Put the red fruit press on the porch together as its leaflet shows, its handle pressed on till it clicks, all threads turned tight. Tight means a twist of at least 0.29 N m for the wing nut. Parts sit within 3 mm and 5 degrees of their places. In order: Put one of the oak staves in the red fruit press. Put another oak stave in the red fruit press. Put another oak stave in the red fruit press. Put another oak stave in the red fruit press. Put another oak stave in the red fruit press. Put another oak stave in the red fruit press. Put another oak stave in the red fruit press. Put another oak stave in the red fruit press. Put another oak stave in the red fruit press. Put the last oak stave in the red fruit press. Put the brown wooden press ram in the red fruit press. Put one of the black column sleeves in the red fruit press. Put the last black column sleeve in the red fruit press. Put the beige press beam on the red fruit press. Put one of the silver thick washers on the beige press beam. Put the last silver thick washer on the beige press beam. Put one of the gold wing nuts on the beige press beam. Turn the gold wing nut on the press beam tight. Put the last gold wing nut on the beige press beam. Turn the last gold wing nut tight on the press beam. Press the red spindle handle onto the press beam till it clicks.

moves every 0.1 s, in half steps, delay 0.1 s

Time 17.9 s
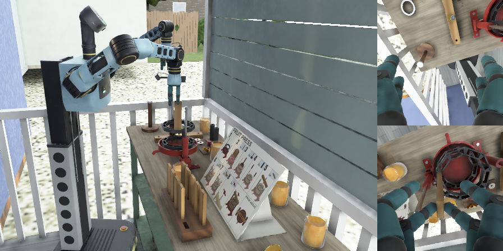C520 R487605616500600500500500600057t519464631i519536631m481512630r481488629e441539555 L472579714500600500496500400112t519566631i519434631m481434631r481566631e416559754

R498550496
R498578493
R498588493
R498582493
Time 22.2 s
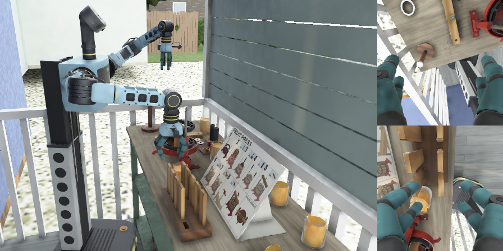C520 R488633528500600501404500470057t519463631i519537631m481536631r481464631e414568511 L472579714500600500496500400112t519566631i519434631m481434631r481566631e416559754

hold
hold
hold
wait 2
R499498501
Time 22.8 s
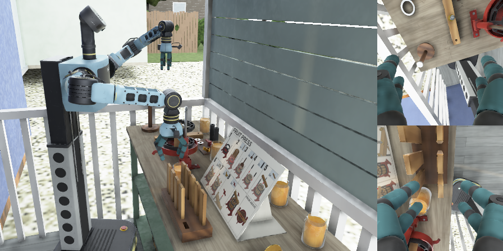C520 R488633528500600500405500470057t519463631i519537631m481536631r481464631e414568511 L472579714500600500496500400112t519566631i519434631m481434631r481566631e416559754

hold
hold
R499500501
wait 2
R496520499
R496540496
R496556496
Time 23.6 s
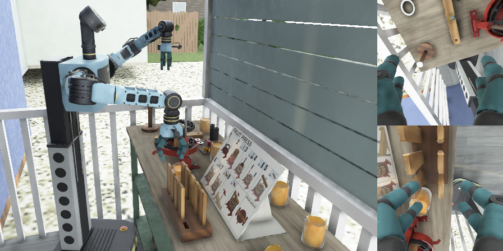C520 R488635528500600500405500470057t519463631i519537631m481536631r481464631e414568511 L472579714500600500496500400112t519566631i519434631m481434631r481566631e416559754

R497556497
R497552500
R497544500
R497528500
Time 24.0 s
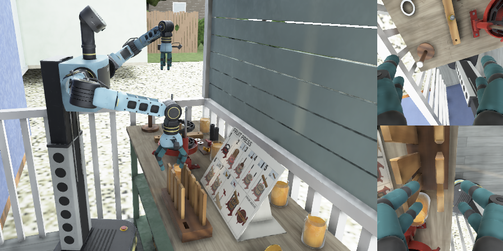C520 R488645527499600500405499470057t519463631i519537631m481536631r481464631e415571511 L472579714500600500496500400112t519566631i519434631m481434631r481566631e416559754

R497512500
hold
hold
hold
Rm500493500r500508500
